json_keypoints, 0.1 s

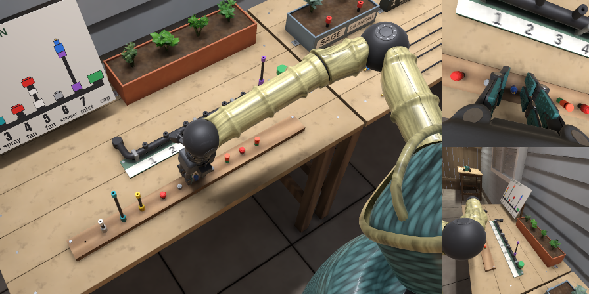R 642 118 43, 25 4 -97, 13 -99 0, 32. Camera -13 351 1159, 51 -25 -82, -44 -90 0
{"arm": {"points": [611.5, 113.6, 158.6, 638.5, 143.8, 42.7, 645.1, 91.9, 42.5]}}

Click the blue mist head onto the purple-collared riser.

{"arm": {"points": [611.5, 114.8, 159.3, 641.2, 128.5, 43.4, 643.8, 108.3, 43.4]}}
